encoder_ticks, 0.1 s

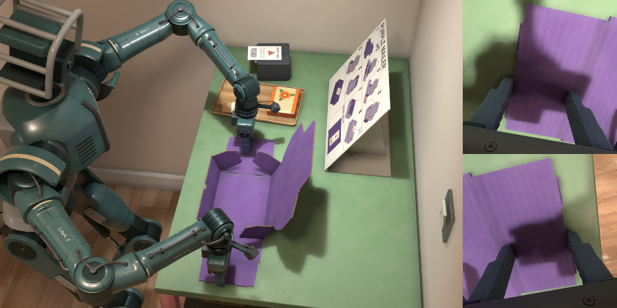R joints 80 47 -83 90 84 -87 44, 511 -240 14, 2 5 -100, -2 -100 -5, 61. L joints 106 40 -123 90 105 -67 43, 508 230 14, 0 -4 -100, 1 -100 4, 60. Torso joints 352. Base. Camera 713 -1127 1391, -13 68 -72, 99 15 -3
2954,2577,1103,3070,3009,1063,2546,61,3258,2508,652,3068,3248,1283,2534,60,352,0,0,2048

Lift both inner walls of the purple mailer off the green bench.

2954,2581,1114,3073,3027,1066,2544,60,3265,2514,661,3073,3257,1278,2531,60,351,0,0,2048
